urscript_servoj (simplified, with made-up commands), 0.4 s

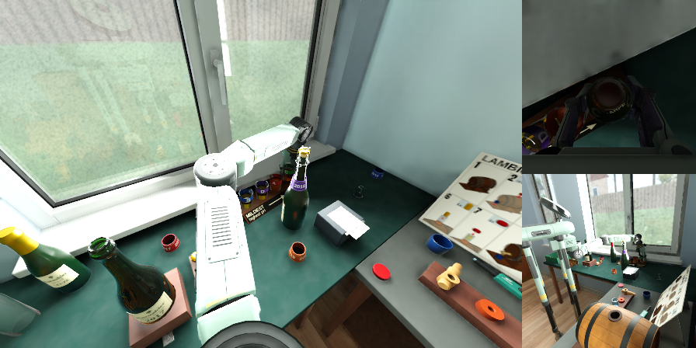R joints -15 99 93 69 94 81 -55, 888 -206 80, 28 1 -96, 1 -100 -1, 52. Torso joints 597. Base. Head -6 38. Camera 242 -9 579, 78 -8 -61, -11 -99 0
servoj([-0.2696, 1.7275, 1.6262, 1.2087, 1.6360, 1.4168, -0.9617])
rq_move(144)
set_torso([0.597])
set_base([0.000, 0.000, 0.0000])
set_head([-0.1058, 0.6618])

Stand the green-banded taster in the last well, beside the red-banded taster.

servoj([-0.2708, 1.7023, 1.6436, 1.2157, 1.6543, 1.3908, -0.9710])
rq_move(156)
set_base([0.000, 0.000, -0.0002])
set_head([-0.1069, 0.6603])
